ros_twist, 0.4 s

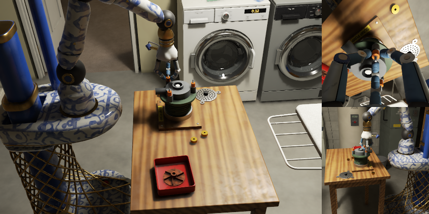R 438 79 976, 0 0 -100, 91 42 0, 22, tips 0 -18 146, 16 9 146, -17 10 146. Base. Camera 410 -1197 1784, -1 80 -61, 100 -3 -4

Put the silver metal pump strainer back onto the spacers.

twist: {linear: {x: 0.079, y: 0.040, z: 0.076}, angular: {x: 0.00, y: 0.00, z: 0.15}}
gripper: {position: 0.039}
thumb: {thumb_x: 0.000, thumb_y: -0.008, thumb_z: 0.001}
index: {index_x: 0.006, index_y: 0.004, index_z: 0.001}
middle: {middle_x: -0.005, middle_y: 0.003, middle_z: 0.000}
cmd_vel: {linear: {x: 0.000, y: 0.000}, angular: {z: 0.000}}
